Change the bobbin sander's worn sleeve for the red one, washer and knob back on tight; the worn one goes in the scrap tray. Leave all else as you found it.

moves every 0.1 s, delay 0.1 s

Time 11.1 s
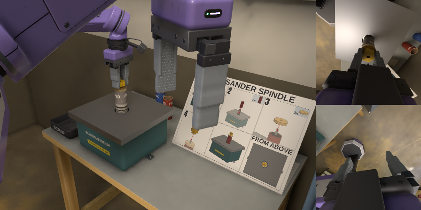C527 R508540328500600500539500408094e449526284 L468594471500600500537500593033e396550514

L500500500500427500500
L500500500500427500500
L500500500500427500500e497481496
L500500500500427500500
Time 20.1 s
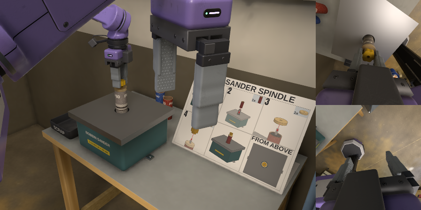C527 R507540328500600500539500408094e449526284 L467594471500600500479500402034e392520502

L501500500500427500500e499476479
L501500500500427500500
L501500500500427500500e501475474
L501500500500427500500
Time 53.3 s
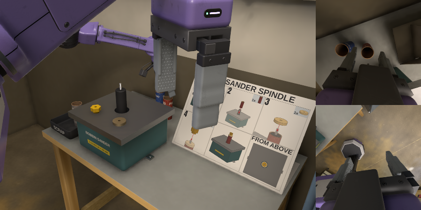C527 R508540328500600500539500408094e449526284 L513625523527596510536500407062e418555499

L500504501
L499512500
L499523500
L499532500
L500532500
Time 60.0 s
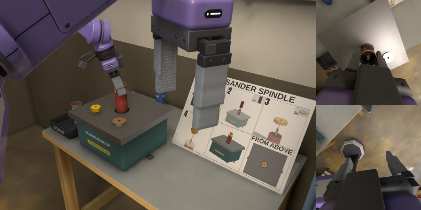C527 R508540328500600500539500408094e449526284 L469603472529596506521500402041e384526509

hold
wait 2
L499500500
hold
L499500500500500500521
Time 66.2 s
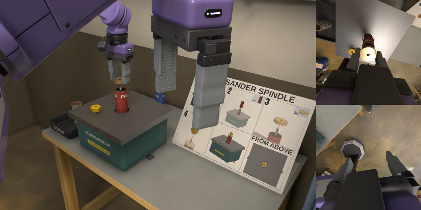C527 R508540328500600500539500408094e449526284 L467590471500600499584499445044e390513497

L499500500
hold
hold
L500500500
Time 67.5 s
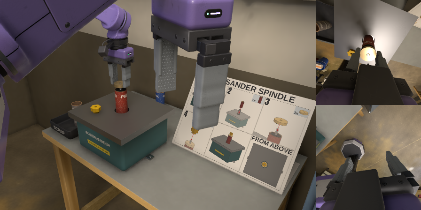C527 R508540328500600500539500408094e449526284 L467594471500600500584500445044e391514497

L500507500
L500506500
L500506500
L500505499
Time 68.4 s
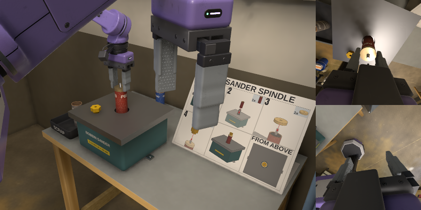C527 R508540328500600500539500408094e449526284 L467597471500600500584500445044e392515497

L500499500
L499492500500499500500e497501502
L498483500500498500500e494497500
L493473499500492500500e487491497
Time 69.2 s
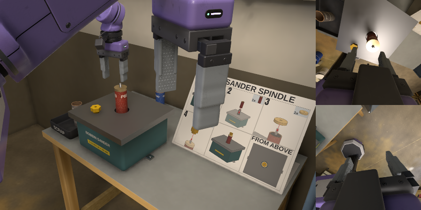C527 R508540328500600500539500408094e449526284 L459587470501600500593500463062e382509495

L454529490499475501500e473494501
L465544492499475501500e490498501
L477551495500475501500e505498497
L488546497500479501500e513499496
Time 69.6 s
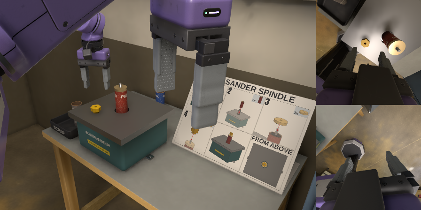C527 R507540328500600500539500408094e449526284 L446599467500600500600500492062e377507495

L494535498500483500500e514500495
L498520500500489500500
hold
hold
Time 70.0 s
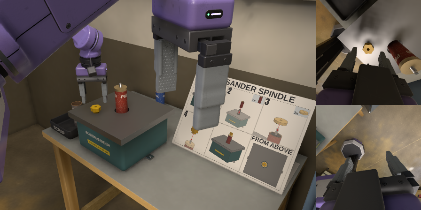C527 R508540328500600500539500408094e449526284 L445608466500600500600500508062e381507494

L500500500
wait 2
L500506500
L500513500
L500520500
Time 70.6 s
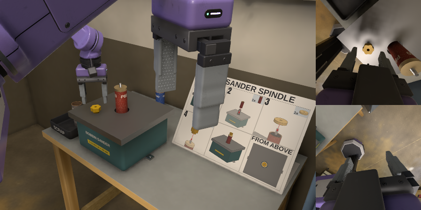C527 R508540328500600500539500408094e449526284 L445609466500600500600500508062e382507494

L500523500
L500519500
L499513500e507505503
L499506500
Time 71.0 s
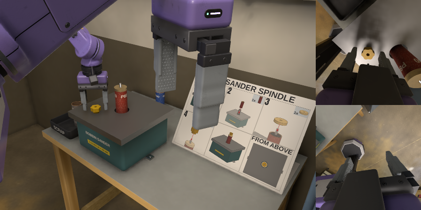C527 R508540328500600500539500408094e449526284 L445617467499600500600501508062e386509493

hold
hold
L501500500500500499460
L501500500500500500460
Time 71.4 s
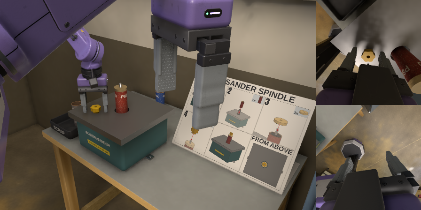C527 R508540328500600500539500408094e449526284 L445617466500600500600500508053e386509494

L500500500500500500460
L500500500500500500490
L500500500500500500490
L500500500500500500490
hold
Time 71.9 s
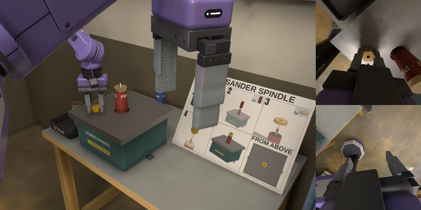C527 R508540328500600500539500408094e449526284 L445617466500600500600500508033e386509494

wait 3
L500490500
L500479500500497500500
L502461501500490500500e478487493
L506448502500481500500e476483487
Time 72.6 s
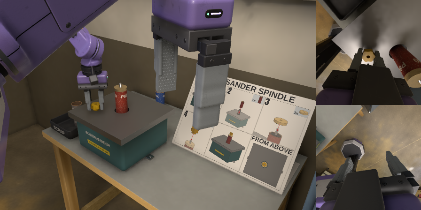C527 R508540328500600500539500408094e449526284 L445612467500600500599500511033e383507493

L515440503500474500500e481482482
L525439505500470500500e492483477
L538446508500469501500e509486475
L547457510500468501500e524491474
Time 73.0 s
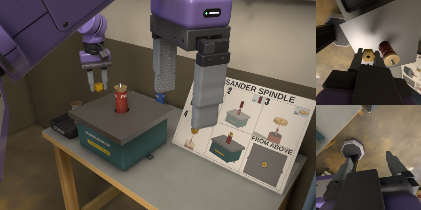C527 R507540328500600500539500408094e449526284 L452592468500600500591500542033e378501487

L547476510500468500500e533496476
L541495508500470500500
L526509506500477499500
L513514503500485499500
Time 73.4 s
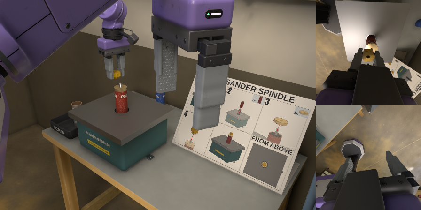C527 R508540328500600500539500408094e449526284 L466587471499600500571501571033e389501479

L504511502500492499500e508499492
L501506501
hold
hold
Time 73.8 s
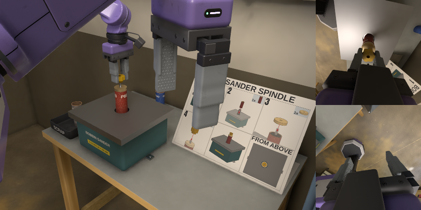C527 R507540328500600500539500408094e449526284 L467590471500600500566500575033e391500477

hold
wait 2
L500501500e501498495
L500502499e502497492
L500504499e503497490
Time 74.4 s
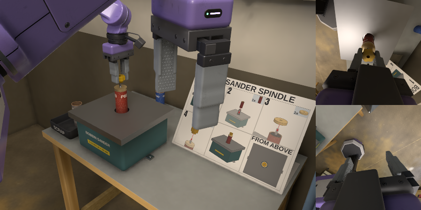C527 R508540328500600500539500408094e449526284 L468590471500600499566500575033e391500476

L500505500
L500506500
L500507501
L500507500
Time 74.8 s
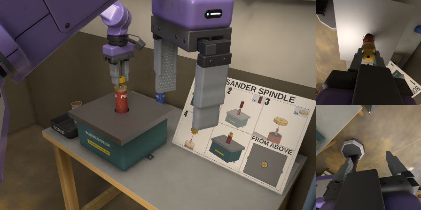C527 R508540328500600500539500408094e449526284 L468592471500600500566500575033e392500474

L500506500
hold
hold
hold
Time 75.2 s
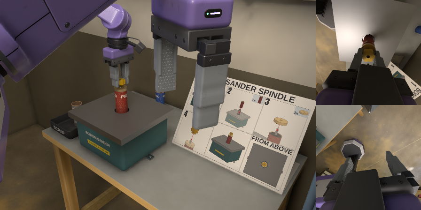C527 R507540328500600500539500408094e449526284 L468593471500600500566500575033e393500474

L500501500500524500500
L500501500500549500500e496511526
L500501500500569500500
L500501500500575500500e496521540
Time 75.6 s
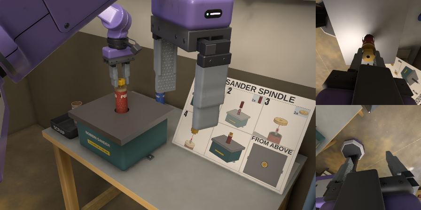C527 R508540328500600500539500408094e449526284 L467593471500600500591500541033e392503480

L500501500500577500500
L500501500500577500500e497526539
L501501500500577500500
L501501500500577500500e499529533
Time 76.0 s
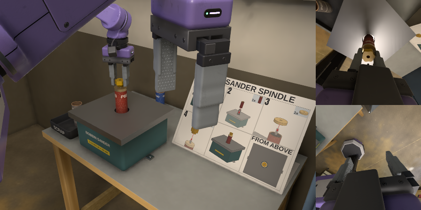C527 R507540328500600500539500408094e449526284 L467593471500600501589500455033e392510493

L501501500500577500500
L501501500500577500500
L501501500500577500500e501528523
L501501500500577500500
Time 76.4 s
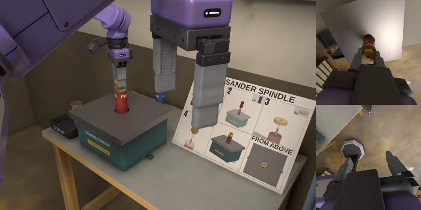C527 R507540328500600500539500408094e449526284 L467593471500600501521500402033e392519501

L501501499500577500500e503529520
L501501499500577500500
L501501499500577500500e504527515
L501501499500577500500
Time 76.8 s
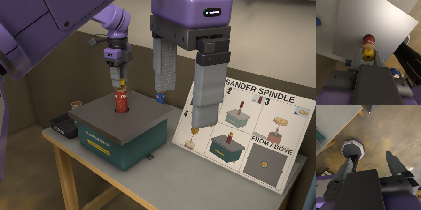C527 R507540328500600500539500408094e449526284 L467594471500600500437500422033e392528507

L501501499500577500500e504526511
L501501498500577500500
L501501498500577500500e504525509
L501501498500577500500
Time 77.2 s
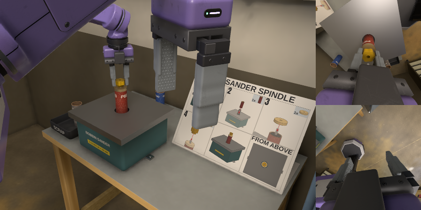C527 R507540328500600500539500408094e449526284 L467594472500600500401500511033e393536511

L501501498500577500500
L500501498500577500500e504523506
L500501498500577500500
L500501498500577500500
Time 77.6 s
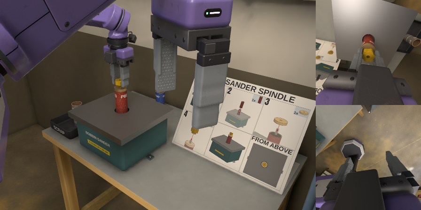C527 R508540328500600500539500408094e449526284 L468594471500600500437500577033e395543513

L500501499500577500500e506523503
L500501499500577500500
L500501499500577500500
L500501499500577500500e504523502
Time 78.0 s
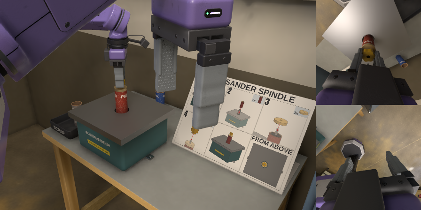C527 R508540328500600500539500408094e449526284 L468594471500600500520500598033e396550514

L500501499500577500500
L500501500500573500500
L500501500500553500500e505517499
hold
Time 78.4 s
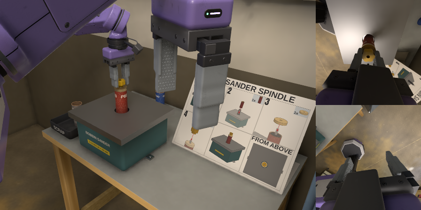C527 R508540328500600500539500408094e449526284 L467594471500600500586500552033e398557514

hold
hold
hold
L500501500500500500513
